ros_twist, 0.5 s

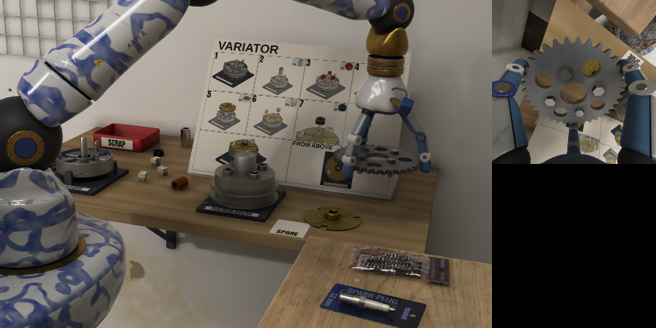R 540 -323 117, 0 -1 -100, -28 96 0, 141, tips 0 -80 146, 68 38 147, -68 38 147. Base. Camera -496 -750 473, 79 53 -32, 57 -82 3

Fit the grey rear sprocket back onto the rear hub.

twist: {linear: {x: -0.053, y: 0.224, z: 0.018}, angular: {x: 0.00, y: 0.00, z: 0.00}}
gripper: {position: 0.126}
thumb: {thumb_x: 0.000, thumb_y: 0.000, thumb_z: 0.000}
index: {index_x: 0.000, index_y: 0.000, index_z: 0.000}
middle: {middle_x: 0.000, middle_y: 0.000, middle_z: 0.000}
cmd_vel: {linear: {x: 0.000, y: 0.000}, angular: {z: 0.000}}
